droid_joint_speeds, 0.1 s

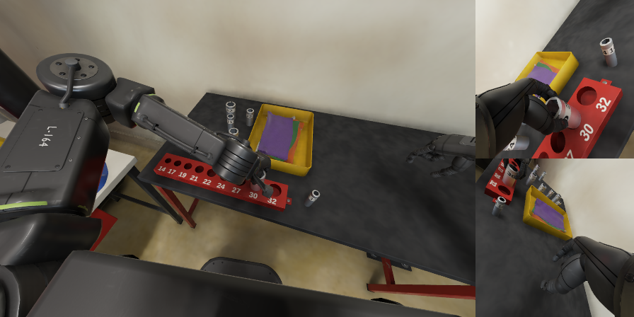R joints 91 98 -81 112 108 -64 -37, 419 -420 177, 10 -10 -99, 70 71 0, 25, tips 12 13 105, 13 66 105, 5 37 62, -8 34 56, -18 33 50. L joints 103 25 -109 133 48 -69 91, 388 -18 88, 2 1 -100, -87 49 -2, 34, tips 14 -16 105, 20 -62 105, 6 -63 105, -8 -36 47, -18 -35 43. Torso joints 591. Base. Head 8 52. Camera 127 9 504, 61 9 -79, 14 -99 0

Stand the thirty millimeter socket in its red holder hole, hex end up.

[0.00, 0.00, 0.00, 0.00, 0.00, 0.00, 0.00, 0.69, 0.000, 0.000, 0.000, 0.000, 0.000, 0.000, 0.000, 0.000, 0.000, 0.000, 0.000, 0.000, 0.000, 0.000, 0.000, -0.03, -0.01, -0.01, 0.00, -0.04, -0.01, 0.01, 0.77, 0.000, 0.000, 0.000, 0.000, 0.000, 0.000, 0.000, 0.000, 0.000, 0.000, 0.000, 0.000, 0.000, 0.000, 0.000, 0.000, 0.000, 0.000, 0.00, 0.00, 0.00]
